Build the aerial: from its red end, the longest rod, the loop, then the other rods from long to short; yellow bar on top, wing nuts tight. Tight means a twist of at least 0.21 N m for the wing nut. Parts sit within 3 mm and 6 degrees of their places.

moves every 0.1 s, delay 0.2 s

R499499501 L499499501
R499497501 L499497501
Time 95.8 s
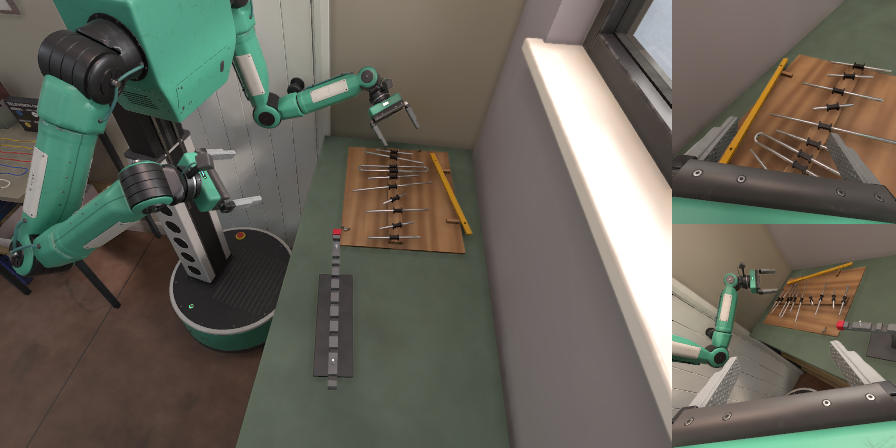C548 R454637407560547565551541424110e345663376 L559686507548556433412531463110e445685547

R499491501e501492499 L499492501e501492500
R499484501e500484500 L499484501e500483500
R499478501e501479499 L499478501e501479500
R499474501e503478496 L499474501e503479500
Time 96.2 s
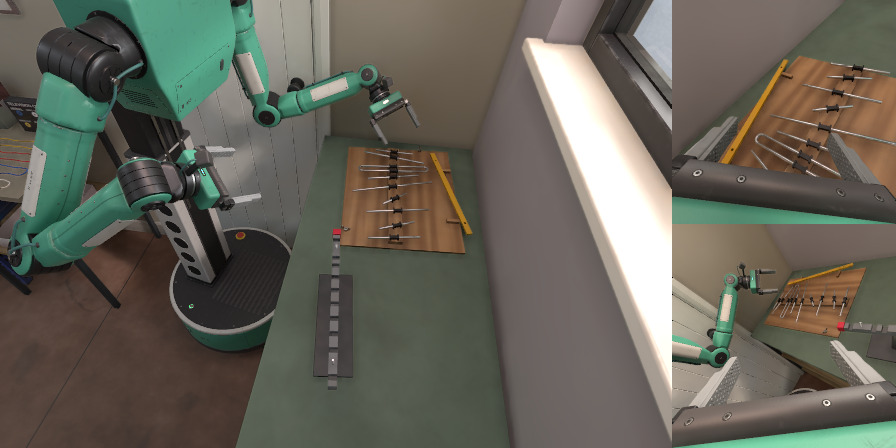C548 R454634407560547565551541424110e345662376 L559683507548557433412531463110e445684547

R499475501e503479497 L500475501e502479500
R499478501e501479499 L500477500e501479500
R499479501e500480500 L499479500e500479500
R499479501e501480500 L499479501e500479499
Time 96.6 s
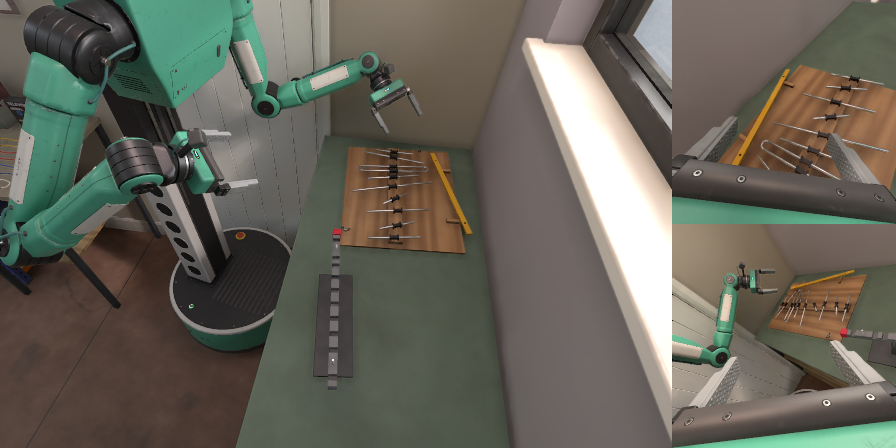C548 R454624407560547565551541424110e345653375 L559673508548557433412531463110e445675547

R499479501e501480500 L499480501e500480499
R499479501e501480500 L499479501e501480500
R499480501e500480500 L499480501e501480500
R499483501e499481502 L499483501e499480500
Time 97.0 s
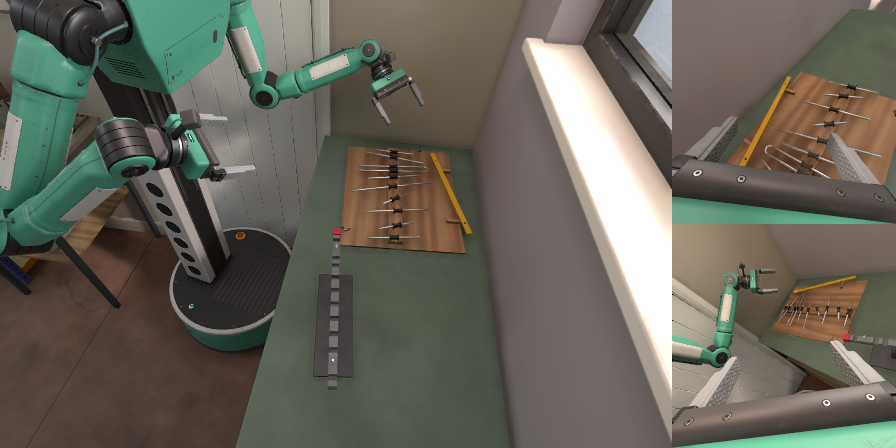C548 R454615407560547565551541424110e345644375 L559664507548557433412531463110e445665547

R499490501e498485504 L499490501e498484500
hold
hold
hold
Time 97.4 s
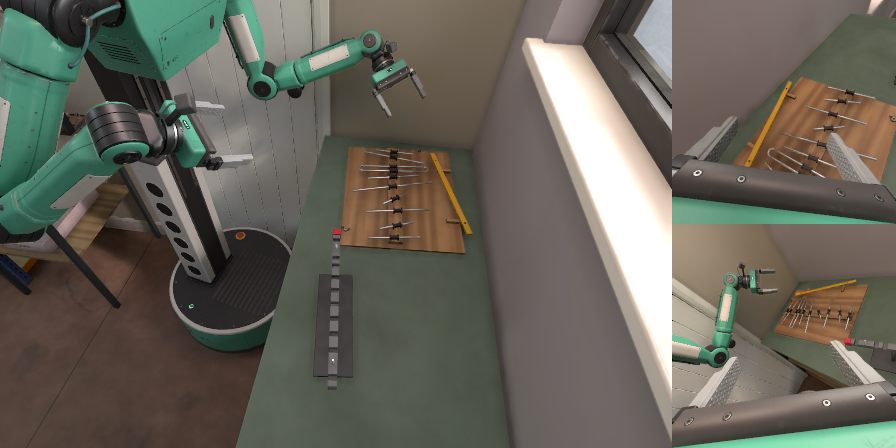C548 R454609407560547565551541424110e345636376 L559658507548557433412531463110e445657547

hold
hold
B501499498
B503496490
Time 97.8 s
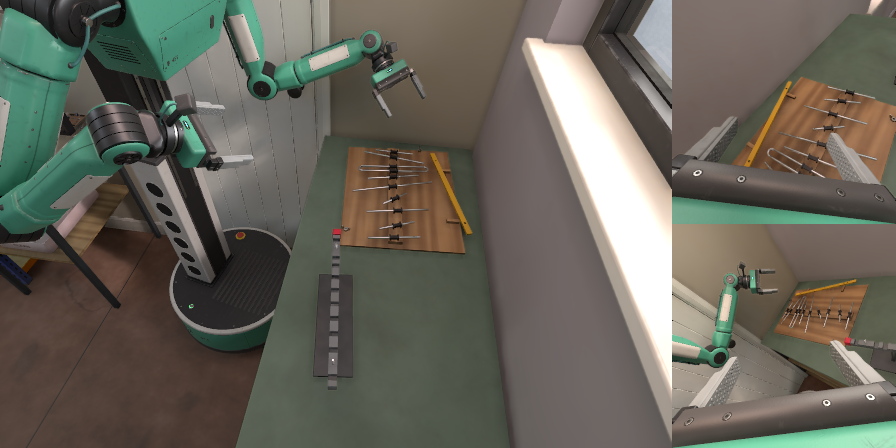C548 R455609407560547565551541424110e345635376 L559658507548557433412531463110e445657547

B506492477
B509488464
B513484454
B515480445
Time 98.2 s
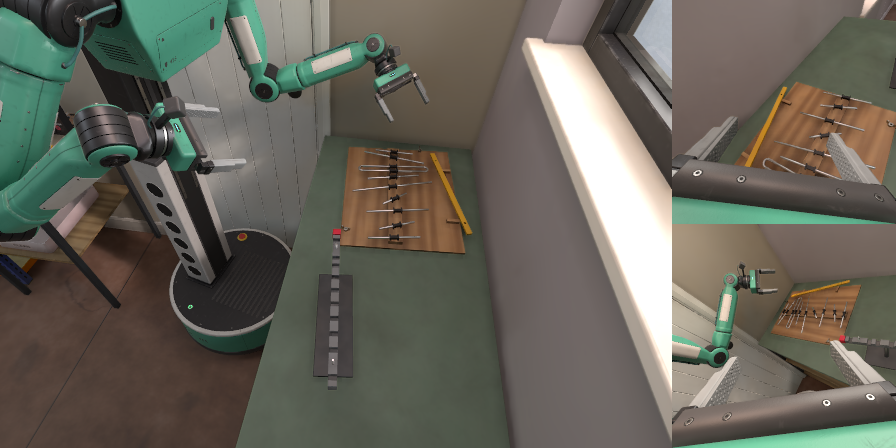C548 R451609402563547562547541422110e341635375 L561658497545556431411531467110e447657543

B517476436
L498498500 B518474430
B519474427
B519473425
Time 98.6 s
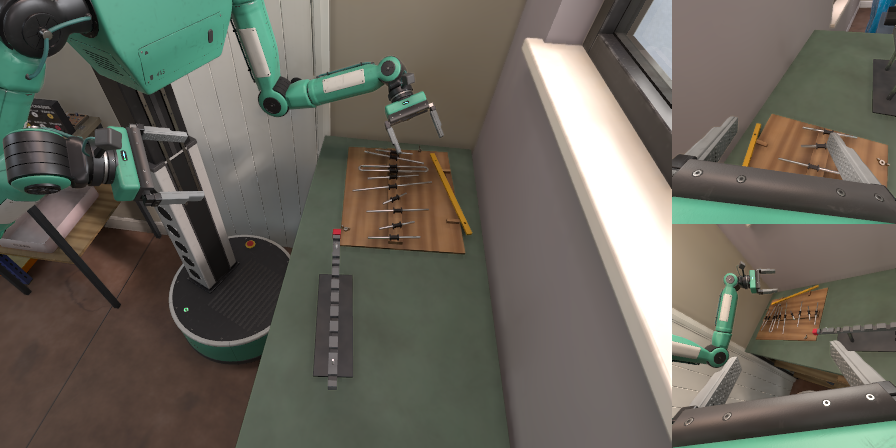C548 R437609380573547550532541415110e325635374 L562658454532556424406530484110e458657522

B520473424
B519474428
B517476433
B516478440
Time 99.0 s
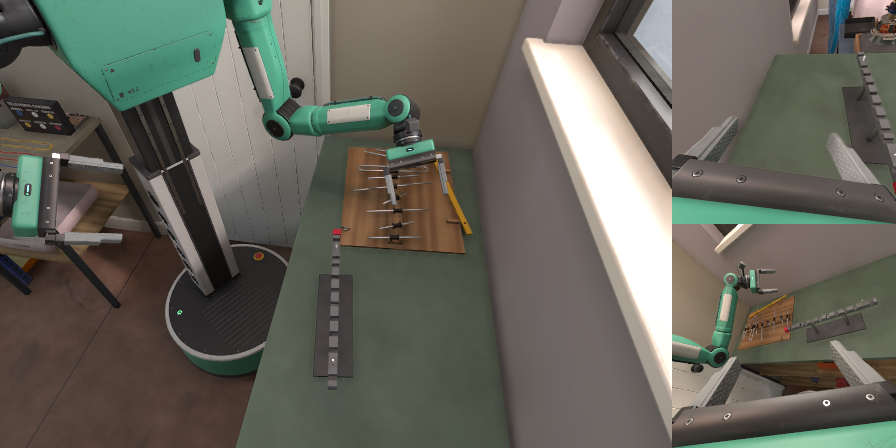C548 R413609358582547532512541410110e303635378 L551658402514557419405531505110e466657492

B514482448
B511486459
B508490471
B504494484
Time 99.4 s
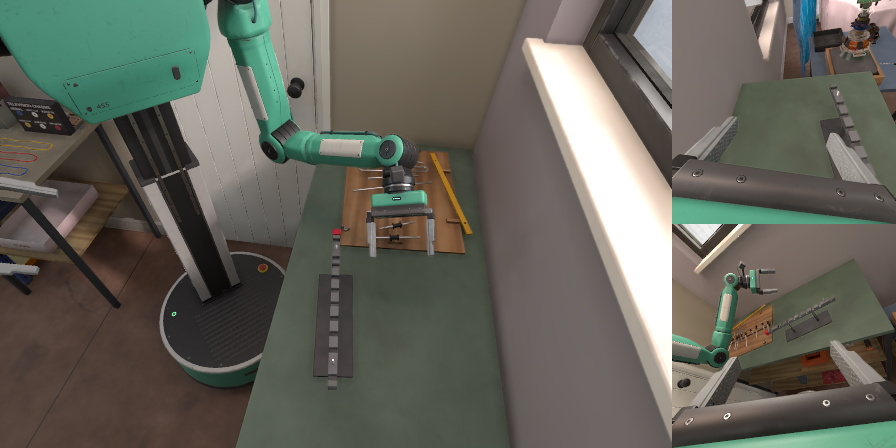C548 R391609345587547517496541409110e286635385 L535658363499557418407531522110e467657466

R502498503
hold
hold
hold
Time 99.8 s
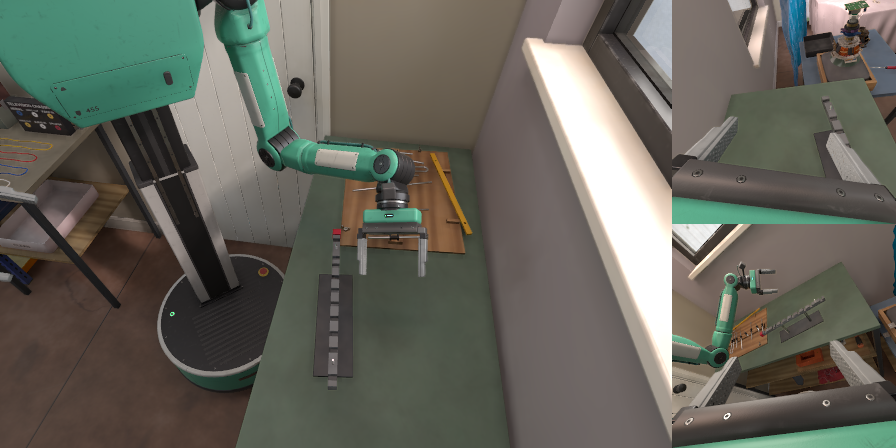C548 R386609343587547514492541409110e281635387 L531658355496557418408531526110e467657458

hold
hold
hold
hold
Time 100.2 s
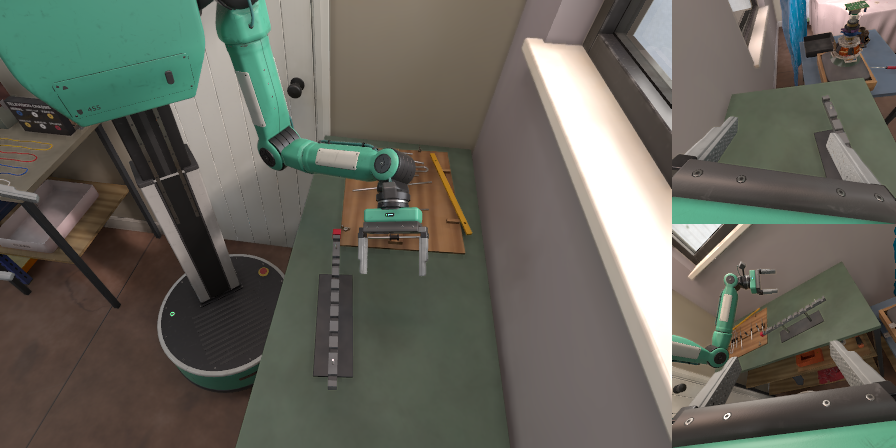C548 R387609343587547514492541409110e281635387 L531658355496557418408531526110e467657458

hold
hold
hold
L500499501500501498500
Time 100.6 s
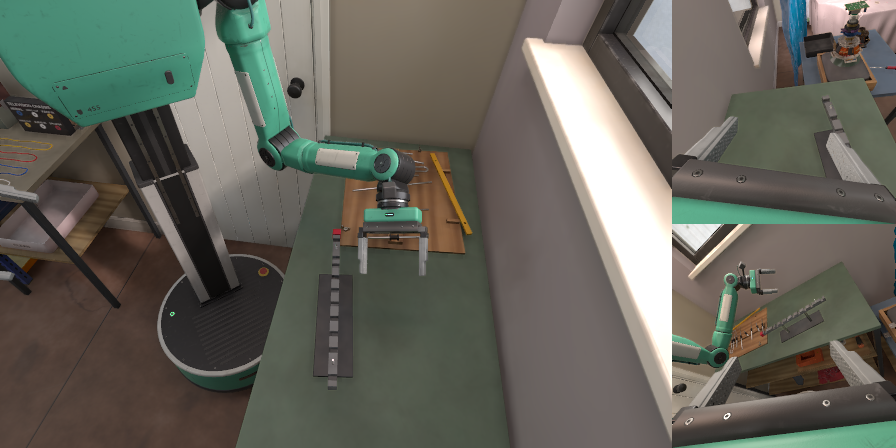C548 R387609343587547514492541409110e281635387 L531658356496556418408531526110e467657458

L500498501501503496500
L501498501502504493500
L501497501503506489500
L500497501504509485500e517497511
L500497502505512482500
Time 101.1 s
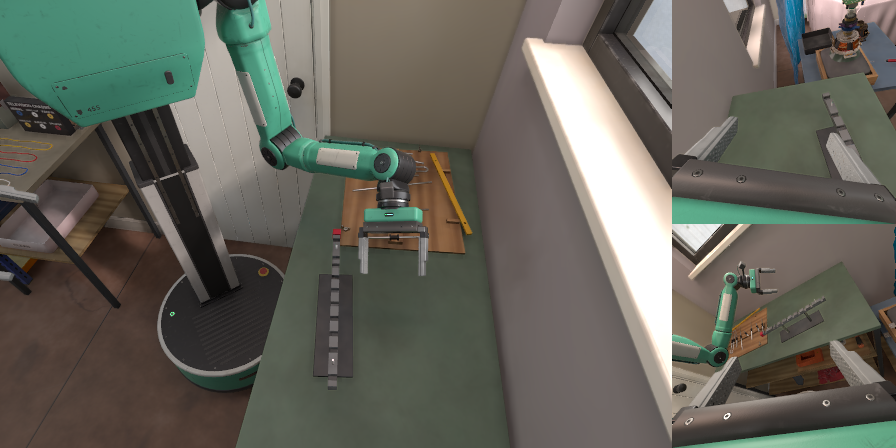C548 R387609343587547514492541409110e281635387 L531658355496558419411536529110e468657459

L500497503507514479500e524495515
L499498503508515477500
L498499504508518474500e530491519
L497501505509521472500e533487523
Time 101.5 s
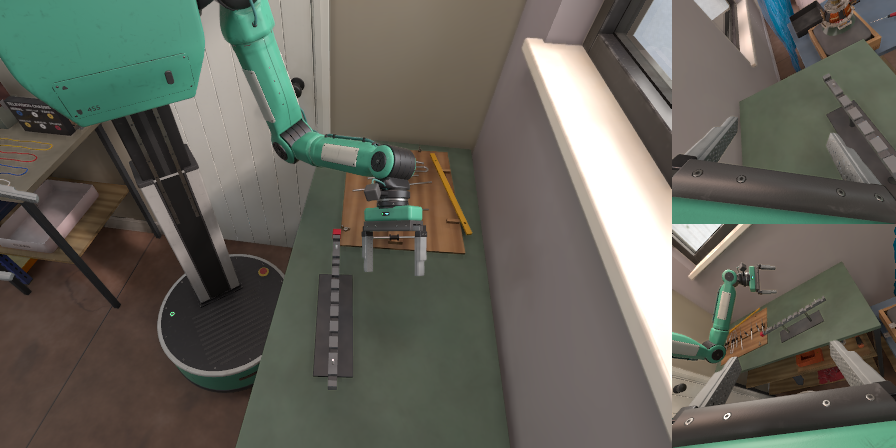C548 R387609343587547514492541409110e281635387 L532657356500565424430555547110e477655464

L497504508511523471500e534485523
L496507511512525470500e535482523
L495509514514527469500e536479525
L495511518515529469500e536476525
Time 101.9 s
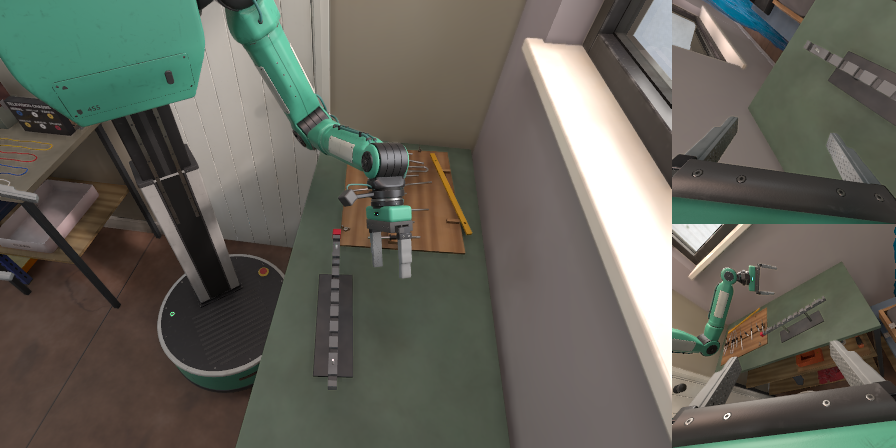C548 R387609343587547514492541409110e281635387 L531658358507574433476567570110e490650474

L495515522516531469500e536472526
L496518527518532469500e536469527
L496520533520534470500e535465526
L497521538521535472500e533462525
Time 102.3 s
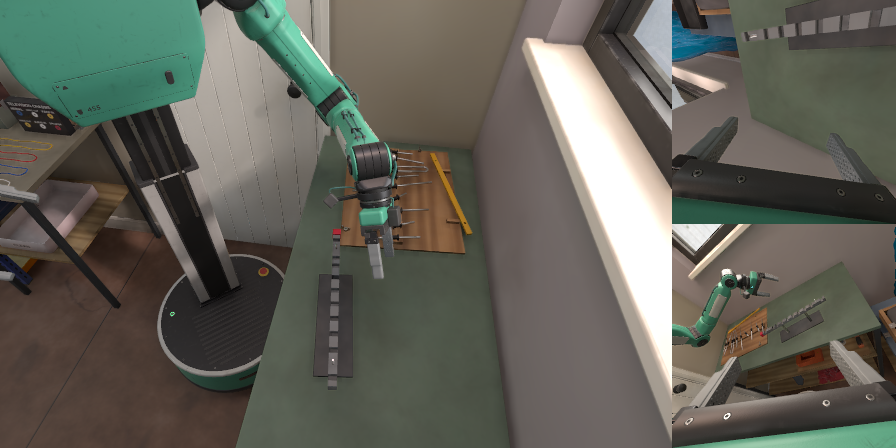C548 R387609343587547514492541409110e281635387 L529663365518581445539546580110e506640485

L499522543522535473500e531459525
L501522549523535475500e529457524
L502521554524535477500e527454522
L504519559526535479500e524453520
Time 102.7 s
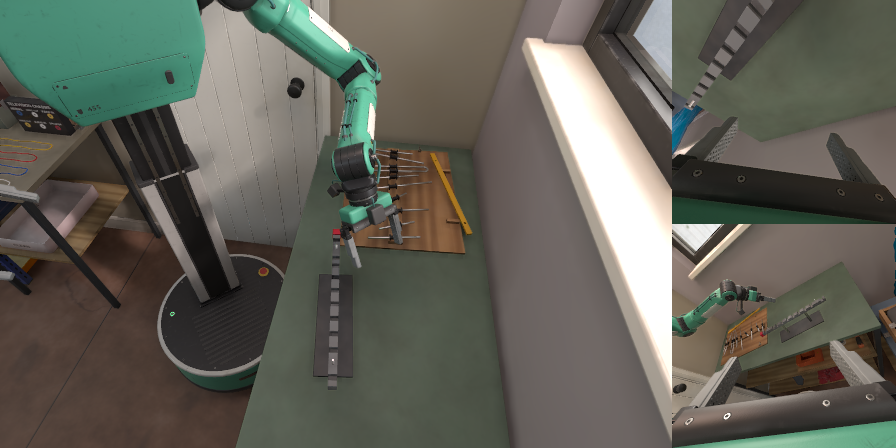C548 R387609343587547514492541409110e281635387 L528673381530586458586495551110e521623497

L505516562526534482500e520452519
L506513564526532485500e517452517
L507509567526531486500e514452515
L508505567526529488500e511454513
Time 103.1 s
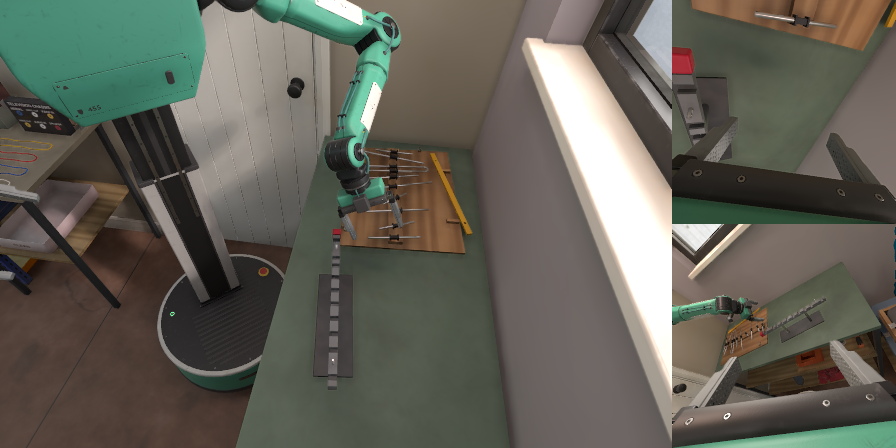C548 R387609343587547514492541409110e281635387 L531681406540587472589456492110e532602506

L508501566525527490500e509454510
L508497564524525492500e507455509
L507494560523522494500e505459506
L506492557521520495500
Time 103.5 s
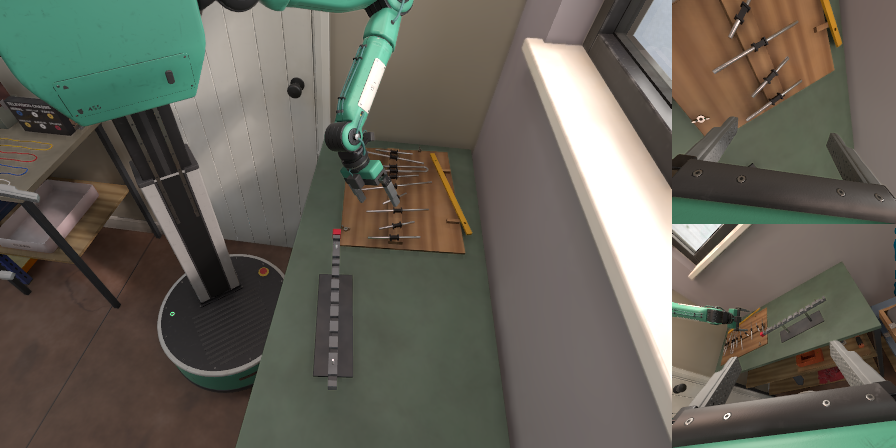C548 R387609343587547514492541409110e281635387 L535684436548587486564455437110e537581512

L505490553519518496500
L503489548518515498500
L503488542516513498500
L502489535513511499500
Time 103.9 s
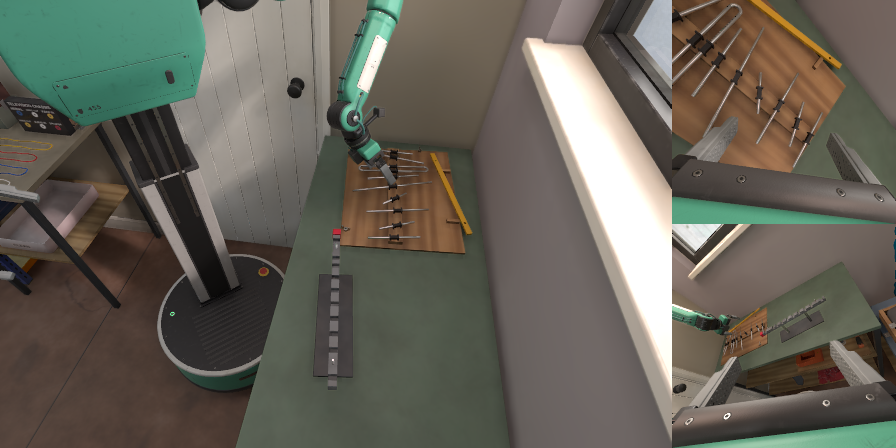C548 R387609343587547514492541409110e281635387 L539681461553585498536476410110e538563515

L501490529511509499500
L501492522508506499500
L500495514505504500500
L499496508503502500500
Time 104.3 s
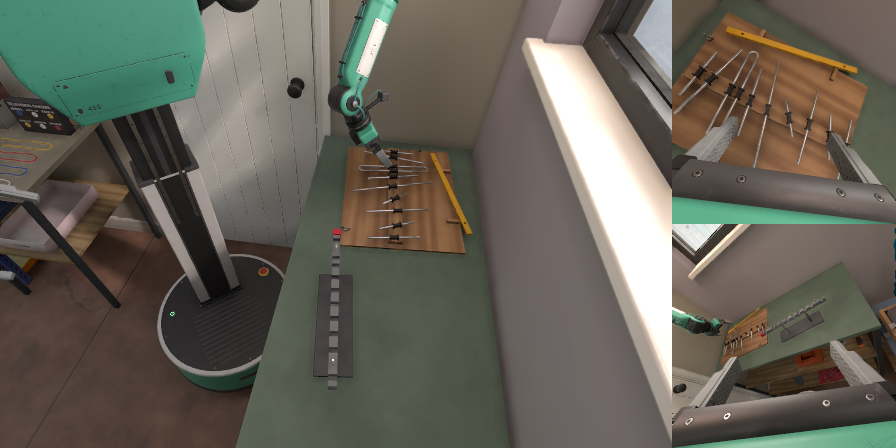C548 R387609343587547514492541409110e281635387 L540676477555583506518495402110e538552515

hold
hold
hold
hold
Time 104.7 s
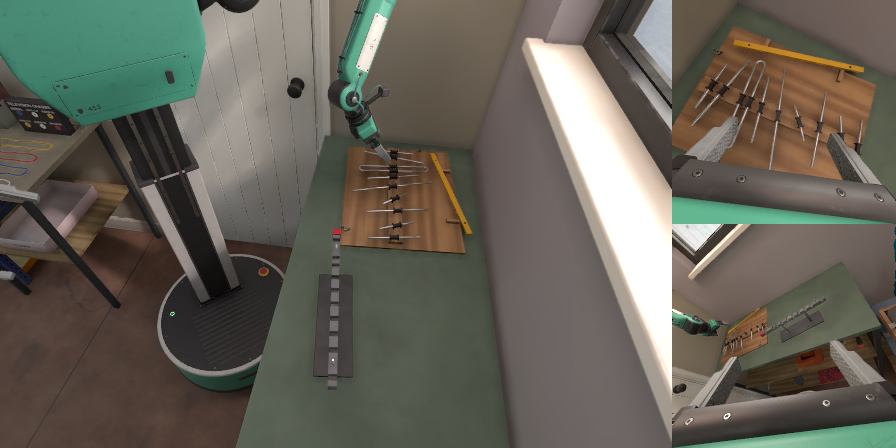C548 R387609343587547514492541409110e281635387 L541675480555583508514500401110e538550515

hold
L498499501
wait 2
L499504501
L499511501500500500460
L499523501500500500460
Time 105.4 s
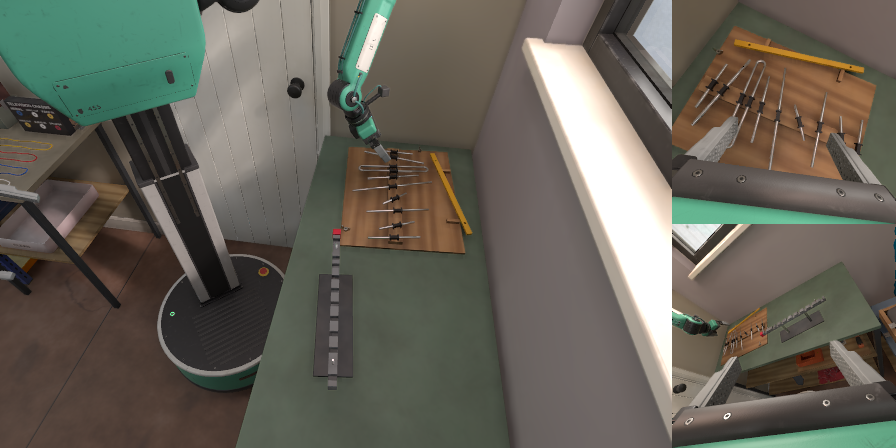C548 R387609343587547514492541409110e281635387 L541675480555583508515500401110e538550515

L499533501500500500460
L499542501500500500460
L499547501500500500461
L498545500
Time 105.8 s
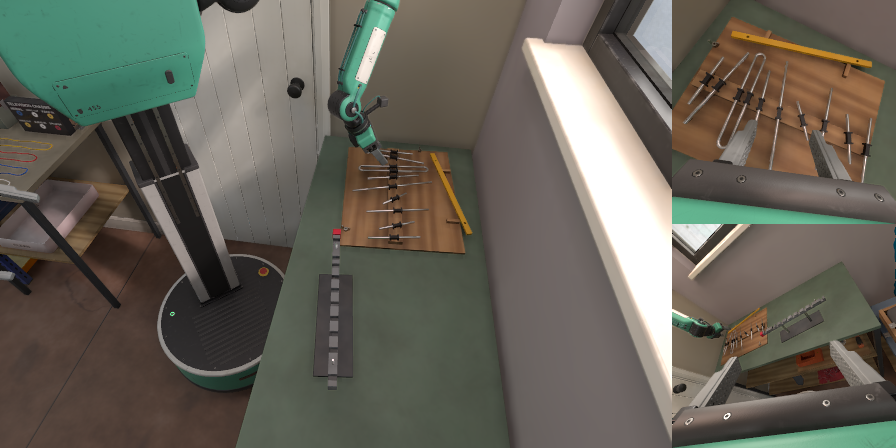C548 R387609343587547514492541409110e281635387 L541685481555583508515500401057e538560515

L498537500e496536495
L498525501
L499514500
L499506501
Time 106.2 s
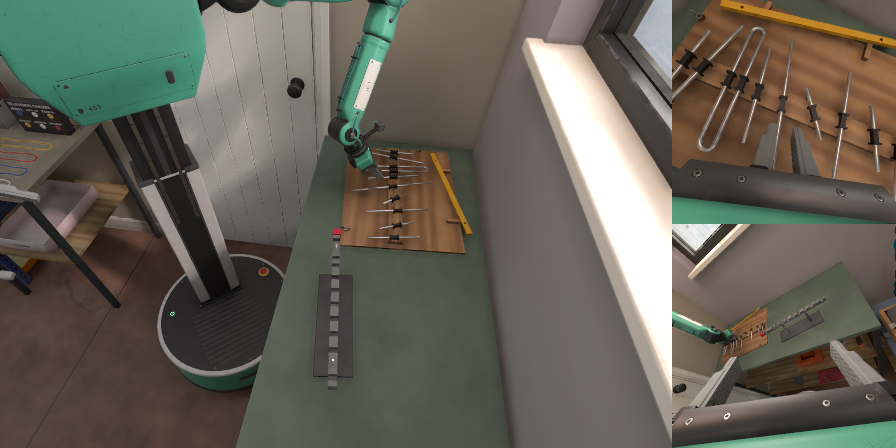C548 R387609343587547514492541409110e281635386 L540704481555583509515501401018e536578515

hold
hold
L499499500
hold
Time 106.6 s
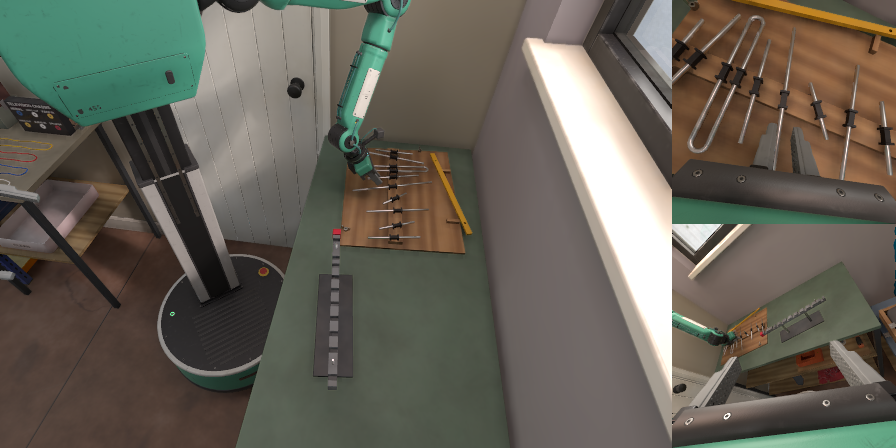C548 R387609343587547514492541409110e281635386 L540708481555583509515500401018e536582514

L502502501
L505506503
L508512505
L510516506
L509516505499499500500
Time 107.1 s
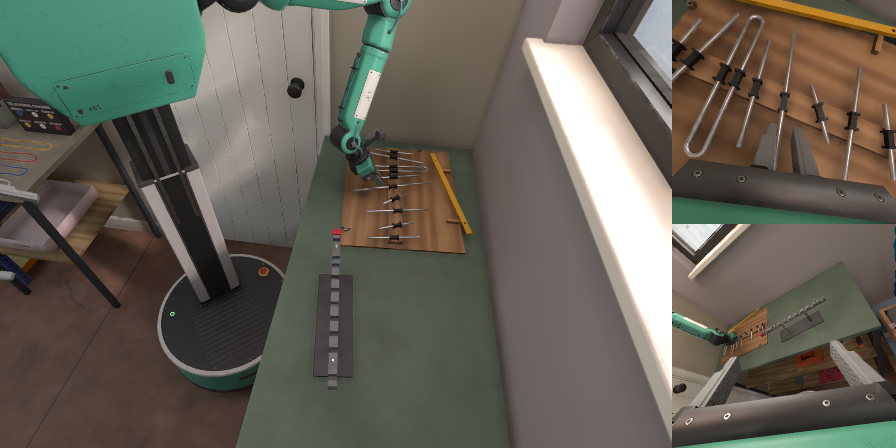C548 R387609343587547514492541409110e281636386 L542711481555583509515500401018e536583514

L506514502
L504510501500500499500
L502507501
L500504501
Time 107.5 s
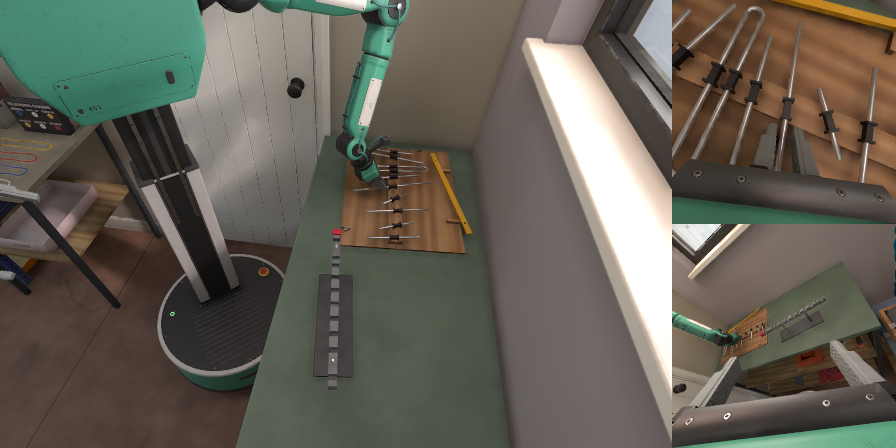C548 R387609343587547514492541409110e281636386 L546718483555583508516500401018e535587513

hold
L499499501
L499499501500500500482
hold
hold
